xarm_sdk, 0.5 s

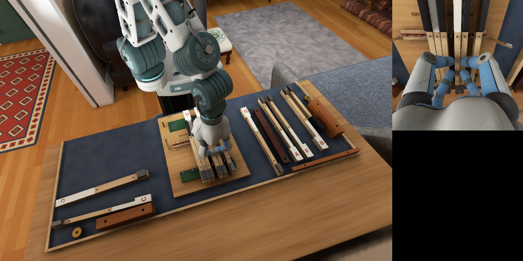R 467 27 74, 0 0 -100, 71 70 0, 26, tips 0 -24 156, 22 0 156, 0 22 156, -24 0 156. Base. Camera 751 -75 621, -55 11 -83, 29 96 -6
arm.set_servo_cartesian([467.2, 27.4, 73.5, 179.8, -0.1, 134.4])
arm.set_gripper_position(140)
arm.move_thumb(0.0, -23.6, 156.0)
arm.move_index(22.3, 0.0, 156.5)
arm.move_middle(0.0, 21.9, 156.5)
arm.move_ring(-23.5, 0.0, 156.2)
base.move(0.0, 0.0, 0.0)

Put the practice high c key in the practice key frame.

arm.set_servo_cartesian([467.1, 27.5, 78.3, 179.8, -0.1, 134.4])
arm.set_gripper_position(183)
arm.move_thumb(0.0, -25.9, 157.9)
arm.move_index(26.0, 0.0, 157.5)
arm.move_middle(0.0, 26.5, 157.6)
arm.move_ring(-26.4, 0.0, 157.3)
